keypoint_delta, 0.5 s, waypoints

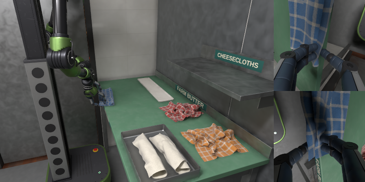R -248 583 1181, 58 79 20, 75 -62 25, 14, tips 0 -21 144, 12 9 145, -12 10 145. L -317 582 1392, 59 79 19, -75 62 -24, 5, tips 0 10 145, 12 -11 147, -12 -13 147. Base. Camera 1393, 0 39 92, 100 1 0

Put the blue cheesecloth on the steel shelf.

R499500500511490503490507497t500519494i500484494m500485494 L499500500505496501497502499t500496500i500511500m500506500 B500500500
